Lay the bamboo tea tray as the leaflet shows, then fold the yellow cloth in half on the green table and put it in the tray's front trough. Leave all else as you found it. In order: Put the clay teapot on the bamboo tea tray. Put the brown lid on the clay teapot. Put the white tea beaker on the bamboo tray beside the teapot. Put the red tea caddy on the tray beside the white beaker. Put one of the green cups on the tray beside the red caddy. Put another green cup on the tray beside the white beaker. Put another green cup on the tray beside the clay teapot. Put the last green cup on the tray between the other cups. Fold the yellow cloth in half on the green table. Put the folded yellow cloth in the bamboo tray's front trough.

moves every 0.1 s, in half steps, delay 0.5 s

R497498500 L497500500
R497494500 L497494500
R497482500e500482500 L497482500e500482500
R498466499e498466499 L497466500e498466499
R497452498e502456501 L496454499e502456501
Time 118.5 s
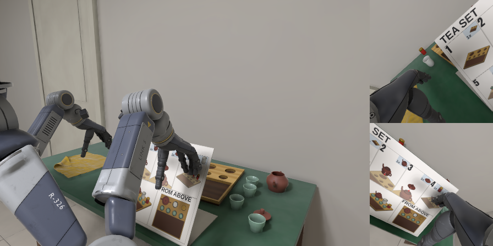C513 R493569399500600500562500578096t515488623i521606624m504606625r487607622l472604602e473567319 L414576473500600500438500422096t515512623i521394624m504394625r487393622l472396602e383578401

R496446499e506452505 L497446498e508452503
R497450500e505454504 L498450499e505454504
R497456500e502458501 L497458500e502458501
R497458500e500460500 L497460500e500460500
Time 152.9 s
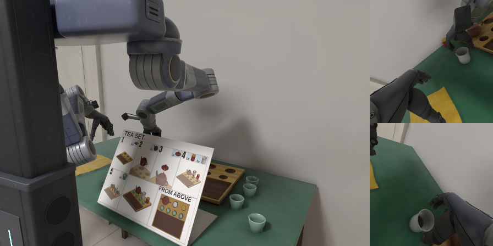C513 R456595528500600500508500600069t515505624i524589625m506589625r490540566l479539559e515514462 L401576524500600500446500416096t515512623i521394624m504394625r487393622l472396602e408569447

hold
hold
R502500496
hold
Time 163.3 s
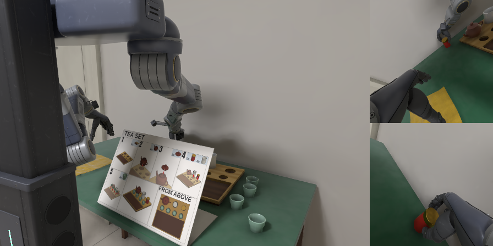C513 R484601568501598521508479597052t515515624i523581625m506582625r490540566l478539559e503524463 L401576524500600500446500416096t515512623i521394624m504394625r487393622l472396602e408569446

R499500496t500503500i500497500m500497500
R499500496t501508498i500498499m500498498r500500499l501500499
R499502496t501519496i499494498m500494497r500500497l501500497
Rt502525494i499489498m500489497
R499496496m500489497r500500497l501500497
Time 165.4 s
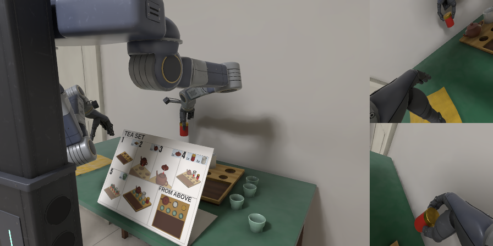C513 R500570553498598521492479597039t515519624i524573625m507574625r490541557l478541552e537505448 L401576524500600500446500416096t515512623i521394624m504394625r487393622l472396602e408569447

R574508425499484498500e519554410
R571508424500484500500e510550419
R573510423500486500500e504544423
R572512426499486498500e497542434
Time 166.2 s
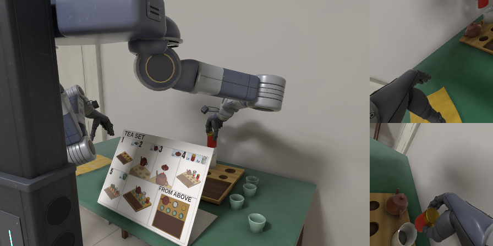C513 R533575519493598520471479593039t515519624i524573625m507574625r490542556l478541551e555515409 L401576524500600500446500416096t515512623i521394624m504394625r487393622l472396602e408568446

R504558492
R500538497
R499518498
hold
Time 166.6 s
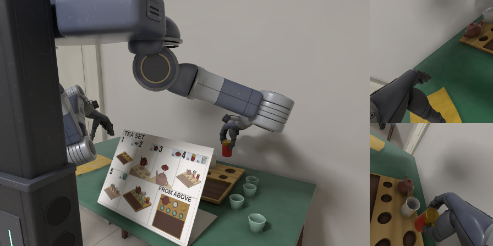C513 R548581504491598520462478590039t515519624i524573625m507574625r490542556l478541551e553525397 L401576524500600500446500416096t515512623i521394624m504394625r487393622l472396602e408568446

hold
hold
hold
hold
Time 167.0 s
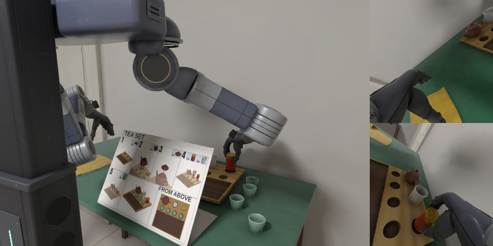C513 R551594502491598519459479589039t515519624i524573625m507574625r490542556l478541551e549533398 L401576524500600500446500416096t515512623i521394624m504394625r487393622l472396602e408568446

R496496501
hold
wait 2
R497502500
R496506501
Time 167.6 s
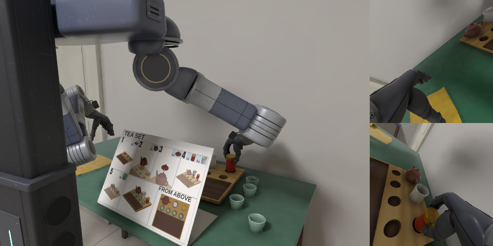C513 R551595502491598519459479589039t515519624i524573625m507574625r490542556l478541551e549533398 L401576524500600500446500416096t515512623i521394624m504394625r487393622l472396602e408568446

R496510501t503526493i498488497r500501499
R497512500
R499512498
R496512498
R496512498
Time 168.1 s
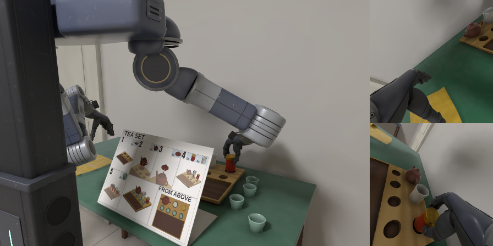C513 R551596502491598519459479589039t515519624i524573625m507574625r490542556l478541551e549533398 L401576524500600500446500416096t515512623i521394624m504394625r487393622l472396602e408568446

R498510501
hold
R496500498
hold
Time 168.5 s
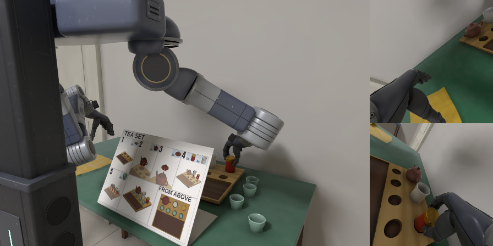C513 R551598502491598519459479589039t516519624i524572625m507573624r490543556l478541551e548534399 L401576523500600500446500416096t515512623i521394624m504394625r487393622l472396602e408568446

hold
Rt501520495i498492498m499492498
Rt500507499i499497499m500497499
Rt500499500i500501500m500501500
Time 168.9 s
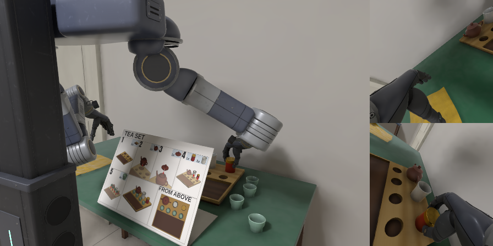C513 R551599502491598519459479589039t516519624i524572625m507573625r490543556l478541551e547535399 L401576524500600500446500416096t515512623i521394624m504394625r487393622l472396602e408568446

R497498500t500498500i501502500m501502500
Rt500497500i500503500m500503500
Rt500496500i500504500m500504500
Rt500493500i500507500m500507500r500498504l500499502
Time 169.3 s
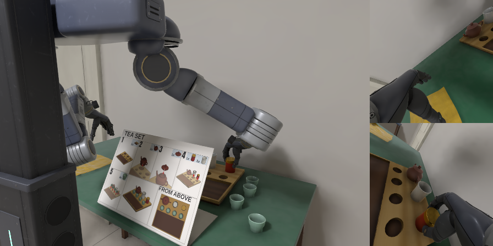C513 R551599502491598519459479589039t516519624i524573625m506574625r490543556l478541551e547535399 L401576524500600500446500416096t515512623i521394624m504394625r487393622l472396602e408568446

R498494497t499495500r500499504l501498505
R498480497m500503500r500498507l500499504e509486499
R499462496500498500500t499500500e515474497
R506442488497494500500r500500503l500500502
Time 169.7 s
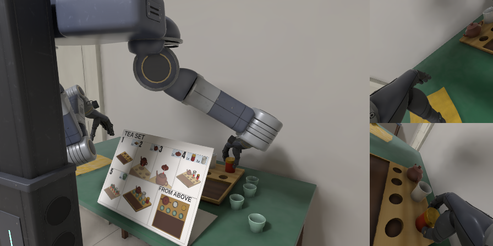C513 R551599502491598519459479589047t516515624i524577625m506578625r490543556l478541551e547535399 L401576524500600500446500416096t515512623i521394624m504394625r487393622l472396602e408568446

R513436473493488497500r500500502
R527460449491482494500r500500502
R541490426487476492500r500500502l501500502e510474483
R548506419486472491500e509476489
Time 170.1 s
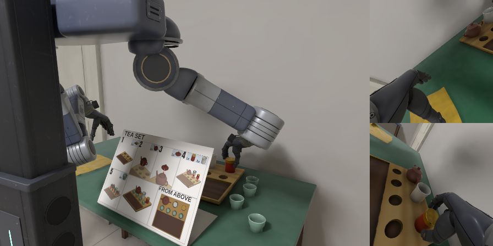C513 R551597502491598519459479589057t515510624i524582625m507583625r490541562l478540555e548534399 L401576524500600500446500416096t515512623i521394624m504394625r487393622l472396602e408568446

R546510420486472491500r500500501e507478490
R539520428489476491500l500499501
R533528439490480493500
R516534461494486495500
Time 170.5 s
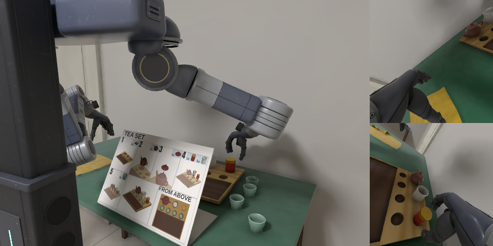C513 R555587493493599513449485585057t515511624i524582625m506583625r490540565l478540557e552527395 L401576524500600500446500416096t515512623i521394624m504394625r487393622l472396602e408568446

R504532485498492497500
R499518496
R497504500
R497498500
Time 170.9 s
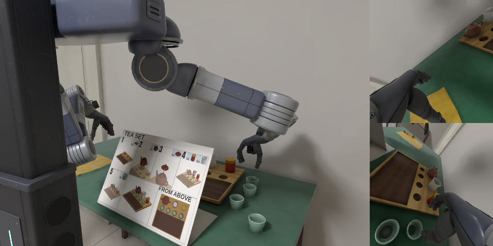C513 R566591476498600503433497574057t515511624i524582625m506583625r490540566l479539559e553523392 L401576524500600500446500416096t515512623i521394624m504394625r487393622l472396602e408568446

hold
R497502500
R496518498497502500500
R494536499e495512514
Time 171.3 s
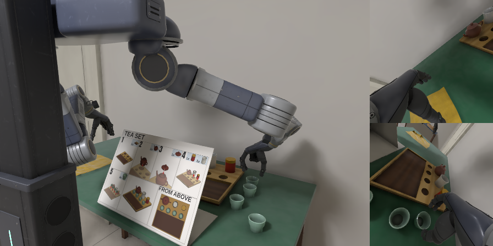C513 R568597473500600501429499570057t515511624i524582625m506583625r490540566l478539559e552525393 L401576524500600500446500416096t515512623i521394624m504394625r487393622l472396602e408568446

R494540499e494512512
R497534500
R499518498
hold
hold
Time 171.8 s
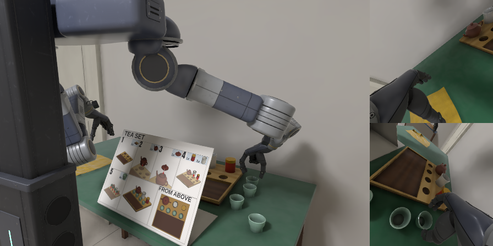C513 R567600473500600499429500571057t515511624i524582625m506583625r490540566l478539559e552526393 L401576524500600500446500416096t515512623i521394624m504394625r487393622l472396602e408568446

Rt500505500i499496500m500496500
R497500500t500512500i499488500m500488500
Rt500512500i500488500
R497500500t500507500i500493500
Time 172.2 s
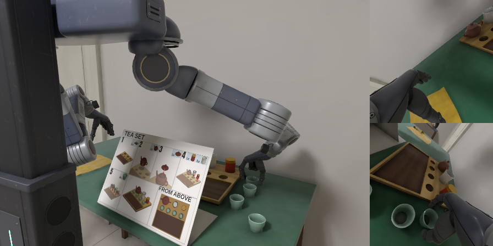C513 R567606473500600499429500571057t515511624i524582625m506583625r490540566l478539559e551529396 L401576524500600500446500416096t515512623i521394624m504394625r487393622l472396602e408568446

R497500500i500501500m500500499r500500499
R497498500t501513497i499498499m500497498r500500497l501501498
R497482500t502520496i499494499m499493498
R493460500500496500500t502518496i499492499r500500497l501501497
R475442510500490500500t501518496i499489498m500488497r500500497
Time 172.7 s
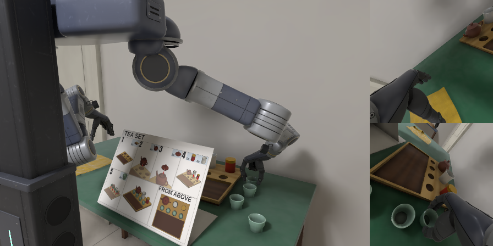C513 R567606473500600499429500571041t515518625i524573625m507574625r490540566l478539559e551529396 L401576524500600500446500416096t515512623i521394624m504394625r487393622l472396602e408568446

R454432521500486500500t501518496i499488498l500500498e513468501
R433436531500480500500i499489498r500500497l500500498e513468511
R421446537500476500500t501519496l500500498e510476527
R413464543500474500500e504488539
R414486542500474500500r500501497l500501498e498496546
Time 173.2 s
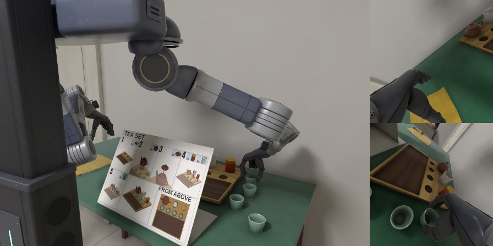C513 R567602473500600499428500570039t515521624i524574625m506576625r490540563l479540557e552527395 L401576524500600500446500416096t515512623i521394624m504394625r487393622l472396602e408568446

R439526529500478500500e492514543
R468558513500484500500e485530538
R488558504501490502500r500501499l500501498e486528525
R496542498
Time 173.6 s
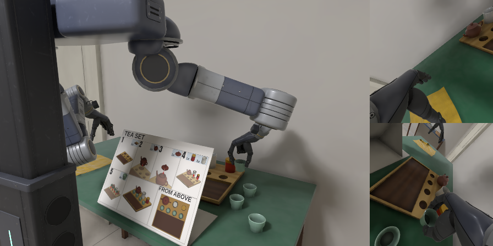C513 R554589479500600499419501559039t515520624i524573625m507575625r490540560l479540554e554521397 L401576524500600500446500416096t515512623i521394624m504394625r487393622l472396602e408569446

R499520496
R499504498r499501499
hold
hold
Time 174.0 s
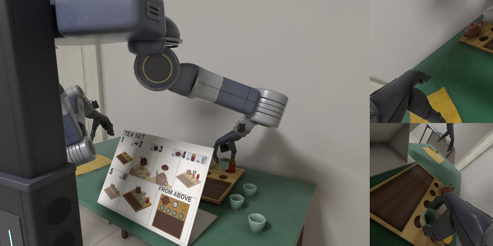C513 R540594486501600499410501545039t515520624i524573625m507575625r490541557l478541552e552524405 L401576524500600500446500416096t515512623i521394624m504394625r487393622l472396602e408568446

R499502498
R499506498
R499510498
R499512498
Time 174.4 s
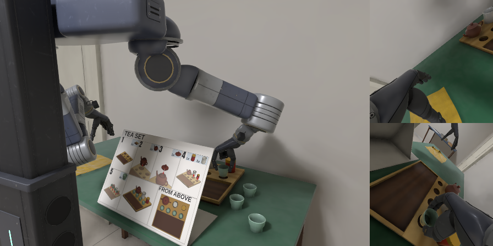C513 R540600486500600500410500543039t515520624i524573625m507575625r490542556l478542551e551526407 L401576524500600500446500416096t515512623i521394624m504394625r487393622l472396602e408568446

R499512498
R499510498
R497508500
R497506500
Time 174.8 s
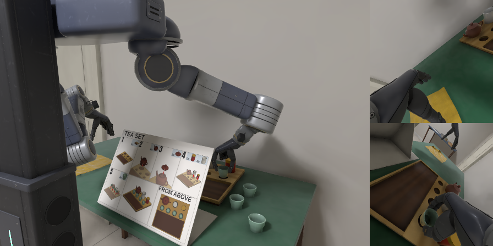C513 R540601486500600500410500543039t515520624i524573625m507575625r490543556l478542551e551527407 L401576524500600500446500416096t515512623i521394624m504394625r487393622l472396602e408568446

hold
hold
hold
Rt500510498i499495499m500495499
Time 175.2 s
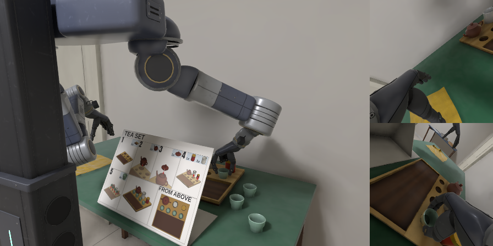C513 R540604486500600500410500543039t515520624i524573625m507575625r490543556l478542551e550528408 L401576524500600500446500416096t515512623i521394624m504394625r487393622l472396602e408568446

R497498500t499500500i500500501m500500501
Rt500499500i500502500m500502500
R499498498t500498500i500503500m500503500
Rt500497500i500504500m500504500
Rt500492500i500507500m500507500r500499502l500499501
Rt500494500i500506500m500505500r501497503l501497503
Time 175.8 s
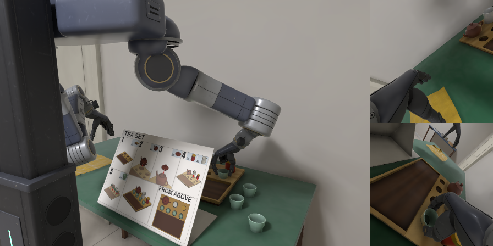C513 R540604486500600500410500543039t515520624i524573625m507574625r490543556l478542551e550529408 L401576524500600500446500416096t515512623i521394624m504394625r487393622l472396602e408568446

R499494498r500498506l500499504
R499480498i500502500r500499504l501499503
R500460497r500500503l501500506
R506438488500502500500r500500502e516466478
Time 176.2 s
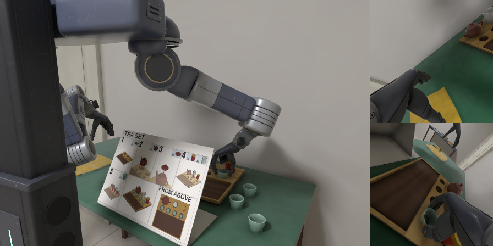C513 R540604486500600500410500543045t515517624i524576626m507578625r490543556l478542551e550529408 L401576524500600500446500416096t515512623i521394624m504394625r487393622l472396602e408568446

R516426474500506500500r500500502l500500504e520460463
R530446449500510500500m499500500r500500502e514472441
R546474427500512500500r500500502e506488429
R554496417500512500500r500500502e497500428
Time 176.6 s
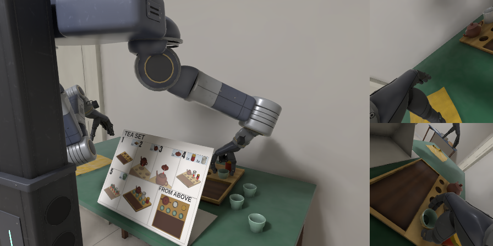C513 R540602486500600500410500543056t515511624i524582626m507583625r490540561l478540554e550528407 L401576524500600500446500416096t515512623i521394624m504394625r487393622l472396602e408568446

R554508417500512500500e493502431
R550516422500510500500e491504443
R544520431500508500500
R527526456500506500500
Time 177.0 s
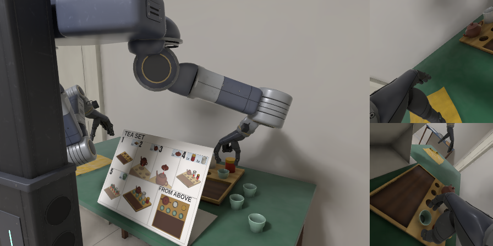C513 R544590480500600500412500547057t515511624i524582626m507583625r490540564l478539559e554521398 L401576524500600500446500416096t515512623i521394624m504394625r487393622l472396602e408569446

R510528480
R503518493
hold
R497500500499500498500
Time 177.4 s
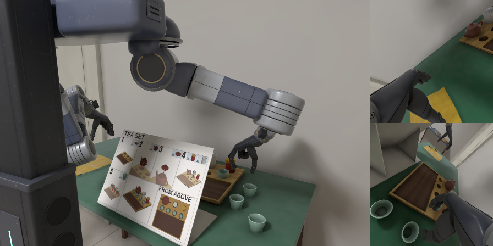C513 R557591462500600500416500555057t515511624i524582626m506583625r490540566l478539560e553522383 L401576524500600500446500416096t515512623i521394624m504394625r487393622l472396602e408569446

hold
R497500500
R494518499500502500500
R494538499
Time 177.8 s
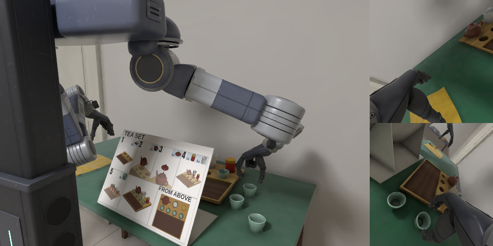C513 R561596456500600500418500557057t515511624i524582626m506583625r490540566l478539560e551525379 L401576524500600500446500416096t515512623i521394624m504394625r487393622l472396602e408569447

R496542498e495516514
R497534500
R497518500500500500500
hold
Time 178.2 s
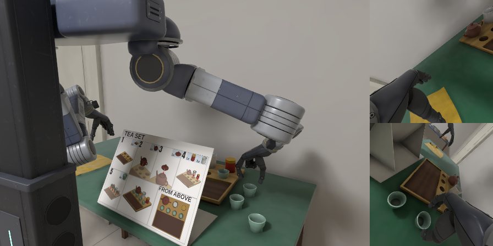C513 R561597456501600500418501557057t515511624i524582626m506583625r490540566l478539560e551525379 L401576524500600500446500416096t515512623i521394624m504394625r487393622l472396602e408569447

hold
hold
R499498498t500509500i500492500m500492500
R499500498t500512500i500488500m500488500
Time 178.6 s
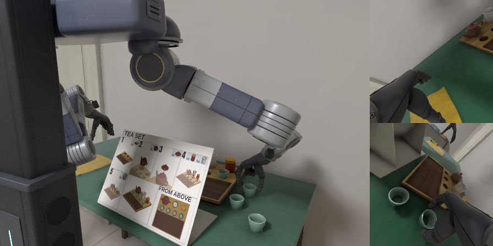C513 R561605456500600500418500558057t515511624i524582626m506583625r490540566l478539560e549528381 L401576524500600500446500416096t515512623i521394624m504394625r487393622l472396602e408568446

Rt500512500i500488500m500488500
R497502500t500501500i500494500m501500500
Rt500503499i499498499m500498499
R499498498t500512498i499496499m500495498r500501498l501500498
R497482500500498500500t501519496i499493498m500491497r500500497
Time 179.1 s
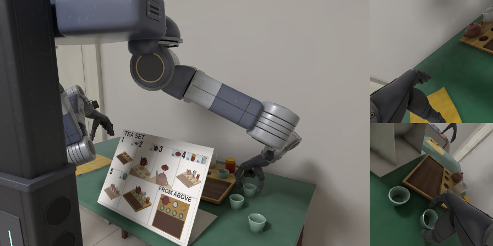C513 R560606456500600500418500558053t515512624i524581626m506581625r490540566l478539560e549529382 L401576524500600500446500416096t515512623i521394624m504394625r487393622l472396602e408568446

R496462501500496500500t501514497i499494499m500493498r500500497l501500497
R487444509500488500500t501514497i499492498m500492498r500500497
R476434522500480500500r500500497l500500498e518466519
R459446542500472500500r500500497l500500498e520468542
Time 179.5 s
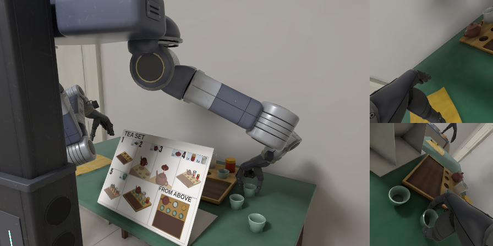C513 R560606456500600500418500558041t515517625i524572626m506575626r490540566l478539560e549529382 L401576524500600500446500416096t515512623i521394624m504394625r487393622l472396602e408568446

R446464556500468500500e516480560
R443478561500466500500i499493499r500501497l500501498e510490572
R443486558500466500500e505494575
R444488555500466500500r500501498l500501498e500496579
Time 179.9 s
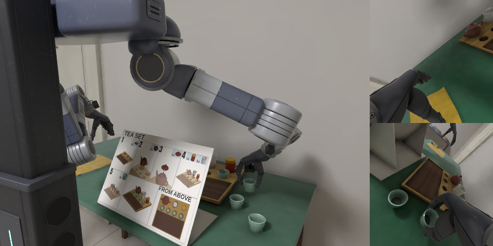C513 R559599457500600500416500554039t515519624i524572625m506574625r490540562l479539557e550526381 L401576524500600500446500416096t515512623i521394624m504394625r487393622l472396602e408568446

R444488555500466500500e496494580
R444490555500466500500r500501498l500501498e489494584
R443492558501466502500e483494586
R440498560503466500500e476494594
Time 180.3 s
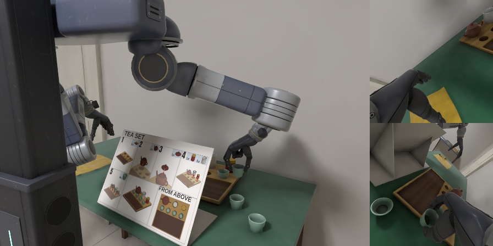C513 R549591468500600500405500533039t515519624i524571625m506574625r490540559l479540554e554521393 L401576524500600500446500416096t515512623i521394624m504394625r487393622l472396602e408568446

R442510559502466499500r499502499
R454530546500472500500
R468550531500478500500
R483548514502486499500
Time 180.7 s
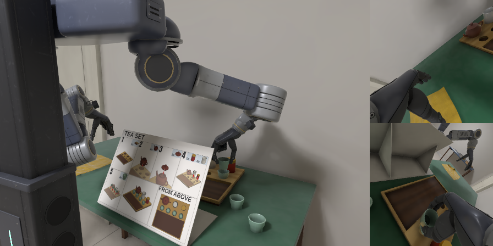C513 R537588481500600499400500506039t515519624i524572625m506574625r490541557l478541552e553520411 L401576524500600500446500416096t515512623i521394624m504394625r487393622l472396602e408568446

R494534502502492499500t501516497m499492498
R499516498t501515498
hold
R499498498
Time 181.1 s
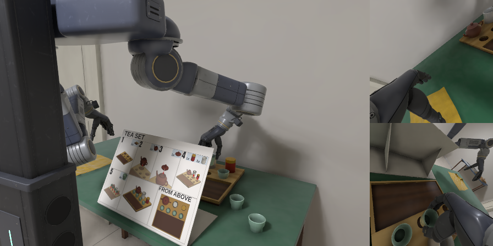C513 R526592493500600499402500482039t515519624i524572625m506574625r490543556l478542551e546520430 L401576524500600500446500416096t515512623i521394624m504394625r487393622l472396602e408568446

hold
hold
hold
hold
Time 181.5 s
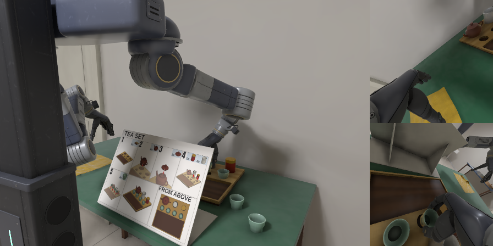C513 R524600496500600500403500474039t515519624i524572625m506574625r490543556l478542551e541524435 L401576524500600500446500416096t515512623i521394624m504394625r487393622l472396602e408568446

R499498496
hold
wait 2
R499502498
R499508496
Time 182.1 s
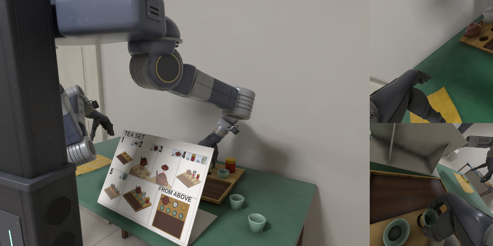C513 R524600496500600500403500474039t515519624i524572625m505573625r490543556l478542551e541524435 L401576524500600500446500416096t515512623i521394624m504394625r487393622l472396602e408568446

R499512496
R499512496
R499512498
R497512500
R497508500
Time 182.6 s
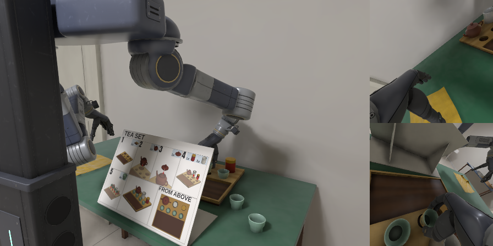C513 R524600495500600500403500474039t515519624i524572625m505573625r490543556l478542551e541524435 L401576524500600500446500416096t515512623i521394624m504394625r487393622l472396602e408568446

R499504498
hold
hold
hold
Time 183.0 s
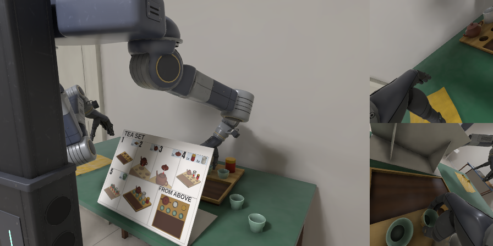C513 R524603495500600500403500474039t515519624i524572625m505573625r490543556l478542551e540526435 L401576524500600500446500416096t515512623i521394624m504394625r487393622l472396602e408568446

Rt500508499i500497500m500496500
Rt501500500i500499500m500499500
Rt500498500i500501500m500501500
Rt500497500i500503500m500503500
Rt500497500i500504500m500504500
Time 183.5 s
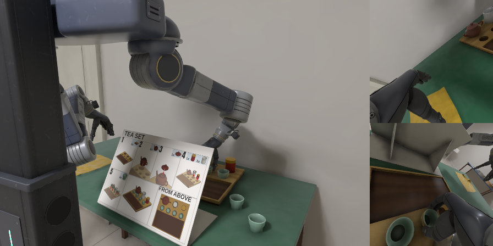C513 R524605495500600500403500475039t515519624i524572625m505573625r490543556l478542551e540526436 L401576524500600500446500416096t515512623i521394624m504394625r487393622l472396602e408568446

Rt500496500i500507500m500505500r500499502l500499501
Rr501496504l500500503
R499494498t500499500m501502500r500499505l500499504
R499480498r500499503
R499462498r500501505l501497504e513478501
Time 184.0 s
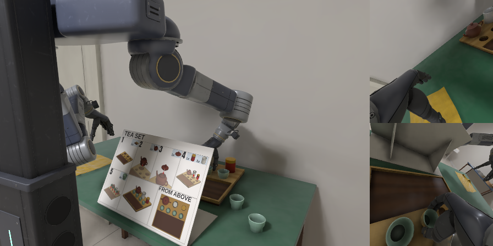C513 R524604495500600500403500474044t516516625i524574626m505576626r490543556l478542551e540526436 L401576524500600500446500416096t515512623i521394624m504394625r487393622l472396602e408568446

R499440498l501498503
R498422497l501499503
R496416498r500500502
R497422500e515462497
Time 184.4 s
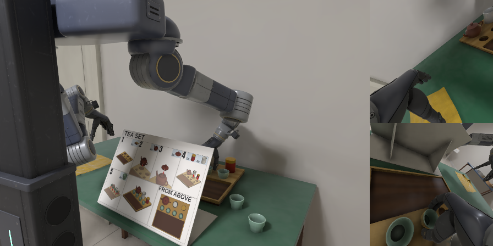C513 R524604495500600500403500474052t515513625i524580626m506580626r490541560l478541555e540526436 L401576524500600500446500416096t515512623i521394624m504394625r487393622l472396602e408568446

R499440498r500499501l500500501
R499458498r500499501
R497478500498500501500
hold
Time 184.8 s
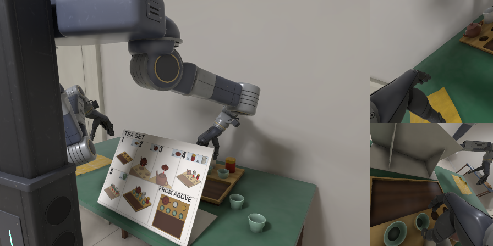C513 R524590495500600500403500474052t515513625i524580626m506580626r490541564l479539558e544520433 L401576524500600500446500416096t515512623i521394624m504394625r487393622l472396602e408568446

R499500498
hold
B500500499
B498502489
